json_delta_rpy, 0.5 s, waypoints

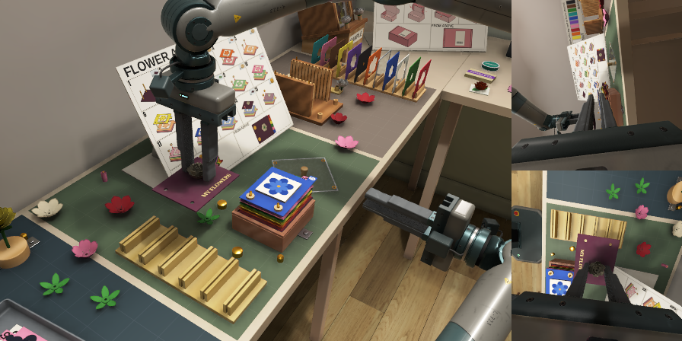R 695 39 148, 1 0 -100, 100 1 1, 37. L 431 -143 79, 100 -7 0, 0 0 -100, 13. Base. Camera 252 536 631, 44 -68 -59, -83 -56 2

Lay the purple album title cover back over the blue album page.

{"right": {"position": {"x": -70.8, "y": -102.5, "z": -1.3}, "rotation": {"roll": -0.1, "pitch": 0.7, "yaw": 0.5}, "grip": 0.26}, "left": {"position": {"x": -0.2, "y": -0.2, "z": 0.1}}}
